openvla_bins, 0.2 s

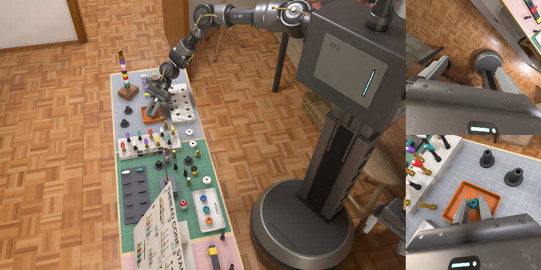R -241 -107 1631, -43 89 15, -79 -45 42, 24. L 426 251 794, 0 67 74, -63 -57 52, 110. Camera 1160, 0 -67 -74

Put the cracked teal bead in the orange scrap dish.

128 129 129 128 127 127 86 128 128 128 128 128 128 255
